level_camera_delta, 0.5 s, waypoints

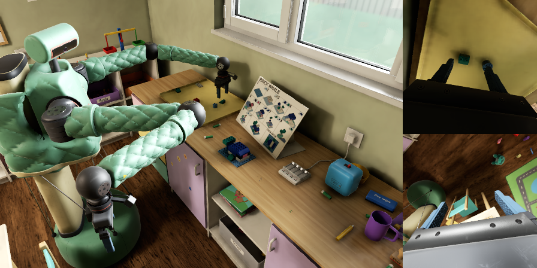R -302 753 554, 0 100 0, 24 0 -97, 110. L 111 911 1721, 0 100 0, -65 0 -76, 72. Camera 1712, -2 58 81, 100 3 0

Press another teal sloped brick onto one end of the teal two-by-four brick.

R500500500 L500516522500498500500
